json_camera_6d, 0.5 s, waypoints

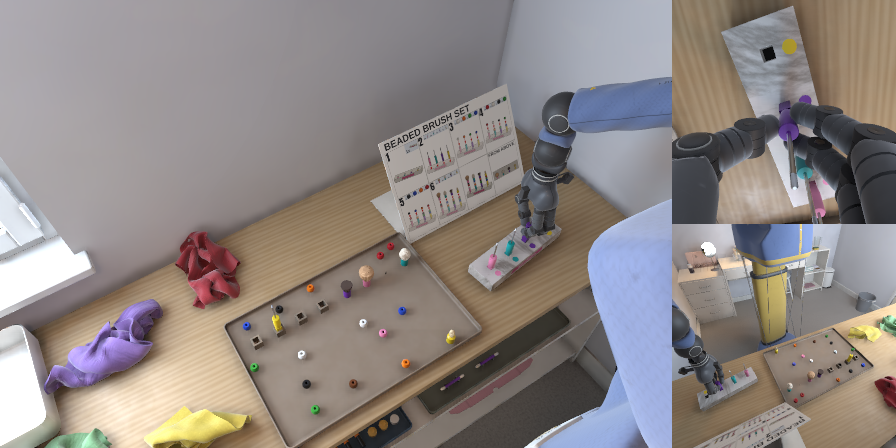R 496 1 1433, 7 63 77, 29 73 -62, 5, tips 0 -15 177, 15 15 178, -15 11 178. Base. Camera 1258, -6 -61 -79
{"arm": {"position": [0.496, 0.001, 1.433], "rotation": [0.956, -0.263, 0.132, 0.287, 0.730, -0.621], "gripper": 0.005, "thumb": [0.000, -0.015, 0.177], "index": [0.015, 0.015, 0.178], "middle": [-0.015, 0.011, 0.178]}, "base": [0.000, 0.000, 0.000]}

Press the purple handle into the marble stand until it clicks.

{"arm": {"position": [0.498, 0.009, 1.442], "rotation": [0.956, -0.263, 0.132, 0.287, 0.730, -0.620], "gripper": 0.000, "thumb": [0.000, -0.011, 0.175], "index": [0.015, 0.009, 0.176], "middle": [-0.015, 0.009, 0.177]}, "base": [0.000, 0.000, 0.000]}
